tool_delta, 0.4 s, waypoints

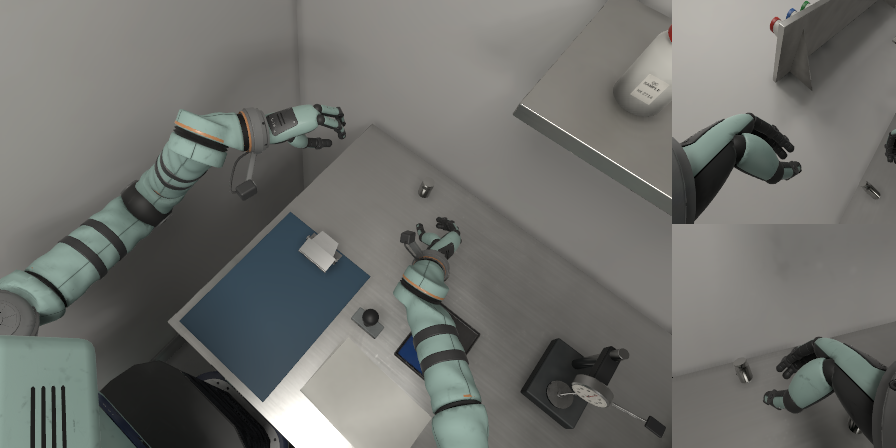R 230 794 366, -20 62 76, 97 0 25, 29, tips 13 18 105, 18 61 106, 4 60 105. L 21 563 409, 62 74 24, -69 67 -27, 14, tips 13 -26 105, 18 -52 105, 4 -52 105. Camera 1767, 4 91 42, 100 -5 0

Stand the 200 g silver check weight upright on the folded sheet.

R534534547491500506521t500489500i500511500m500511500 L499500500500500500500t500500500i500500500m500500500
